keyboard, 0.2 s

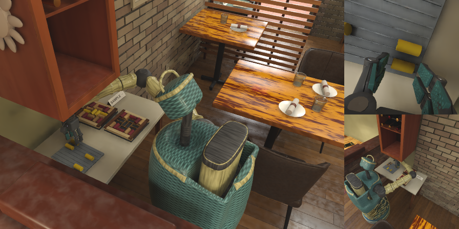R -503 1142 1128, 1 100 0, -87 1 49, 60. Base. Camera 1202, 3 64 77, 100 -5 0

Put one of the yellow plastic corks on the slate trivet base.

> a1 f10
